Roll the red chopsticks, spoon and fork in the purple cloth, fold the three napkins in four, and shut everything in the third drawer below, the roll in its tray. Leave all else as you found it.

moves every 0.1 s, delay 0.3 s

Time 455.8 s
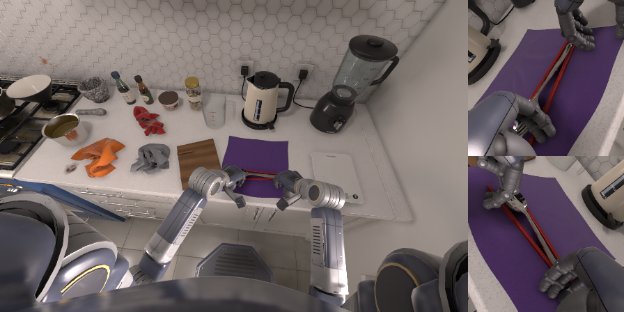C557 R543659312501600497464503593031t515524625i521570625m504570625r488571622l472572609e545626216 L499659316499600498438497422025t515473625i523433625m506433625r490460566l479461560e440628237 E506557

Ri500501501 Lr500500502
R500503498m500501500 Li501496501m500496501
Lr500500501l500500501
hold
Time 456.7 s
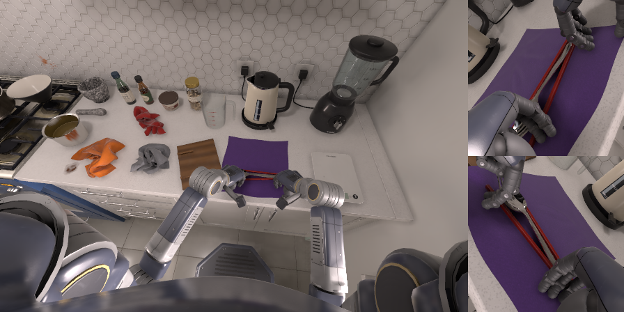C557 R543659313501600497464503593031t515523624i521569625m504570625r488571622l472572609e546626217 L499659317499600497438497422026t515474624i524434625m506432625r490460566l479461560e441628237 E506557

Rt501516495i500489497m500494499r500497500l500497500 Lt500502501r500500502l500500501
R500501498500500500500t501512496i500491498m500494499r500496500l500496500 Lt500496499i500503500m500502500r500499499l500499500
Rt500503500r500496500l500496500 Lt501484495i499506499m499506498r500500497l501500497
R501501499t498485506i500507503m500501502r500502500l500502500 Lt502477491i499511497m499511496l501499497
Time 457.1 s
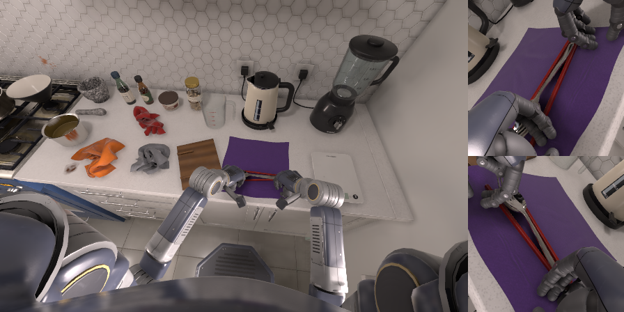C557 R543660312501600497464504593009t516539621i521561624m504565624r488564622l472566609e545626217 L499660316499600497438497422010t516462622i523437624m506438623r490460564l479461558e440628237 E506557

R501502500501499500500t499489505i500504502m500503502r500497500l501497500 Lt501488496i499507498m500507498r500500497
Rt500498502i500501501m500501501r500496500 L499503499500500501500t499514506i501495502m501495503r500500503l500500503
R500503499500500500500t500500501i500503501m500501501 Lt499508504i500499501m500497502r499500502l500501502
Rt501508498i500499500m500499500l500498500 Lt498513505i501497502m500498503r499500504l500501503
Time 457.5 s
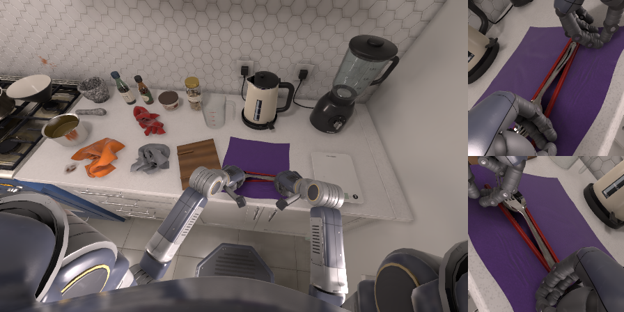C557 R543660312501600497464503593000t516543621i521556623m504560623r488560622l472562609e545626217 L499660316498600497438497422000t517452619i523441623m506443622r491460563l479461557e440628237 E506557

Rt501516494i499494498m500496499r500499500l500498500 Lt499505502i501500502m500501502
R500502499500500500500t502522490i499490496m500494498 Lm500501501r500500501
Rt502518491i499490496m500495498r500499500 Lt500499501i500502501m500502501
R501502499t503514493m500496499r500499500l500499500 Lt501490497i499502499m500504498r500500499l500500499
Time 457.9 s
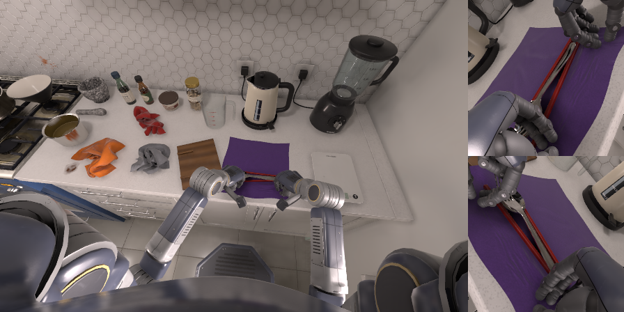C557 R543660313501600498463502593005t515539623i521557624m504560624r488557622l473559609e545626217 L499660317498600498438497422004t516460623i523442624m506442624r490460565l479461559e441628237 E506557

R501502499500500500500t500492505i501500502m500500503r500495500l500495500 L498504498t502479492i499507497m500509496r500500497l500500497
Rt500493505m500500503r500495500l500495500 L498504498500500501500t503472487i498512495m499512494l501500497
R501502499500500500500t500496503i500499501m500498501r500495500l500494500 Lr500500497l501499497
Rt500502501i500497500m500495500r500495500l500495500 Lt502482491r500500497l501499497
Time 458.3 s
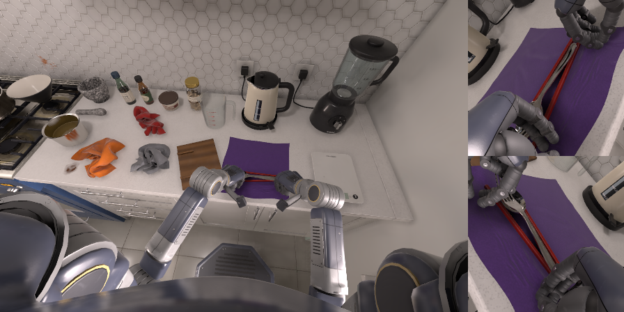C557 R543660312501600498463502593000t515549620i520556624m504555623r488556622l473557609e545626216 L499659317499600498438497422002t515461624i523443625m506445625r490460566l479461559e441628237 E506557

R500500500500500500500t500504500i500496500 L500500500500500500500t499506504i500502501m501500503r500500503l500500503
Rm500495500 Lt499506504
Rt501504500i500495500m500495500 Lt499503503i500503501m501501502
Ri500494499 Lt499498501i500505500m500504500
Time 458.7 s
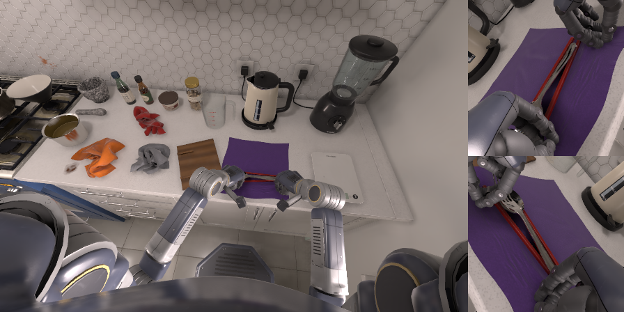C557 R543659313500600499463501593000t515543624i521555625m504553625r488550622l472551610e545626216 L499660317498600498438498422000t516450621i524445624m505450622r490460562l479460556e440628237 E506557

Li500506499
Rt501513496i499492497m501495498 Li499507498
Rt503525491i498487495m501493497 Lt499487495i497509497m499507496r500500499l500500499
R500501498t504534484i497482492m501490495 Lt501477490i495513495m499511494r500500497l500500497
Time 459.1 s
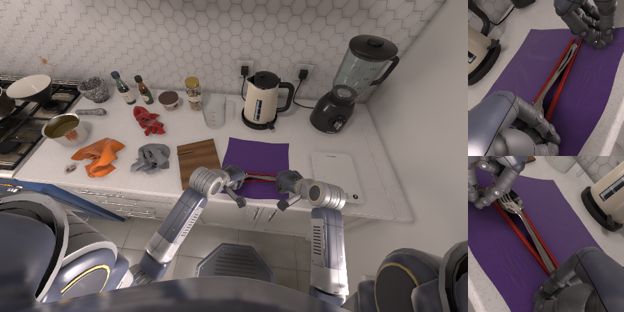C557 R543659313500600499463501593000t515542626i522552626m504549626r488547622l472549610e545626216 L499659317499600498438498422000t517455625i524446626m506451626r490460566l479461559e440628237 E506557

R500501497t504532485 L500502497t502470485i494517493m498515491l501500497
R501501497 L500502496m499513492r500500497
R502501495m502493496 L501503494r500500497l501499498
R502502493499500500500 L502502493t502474487l501500498
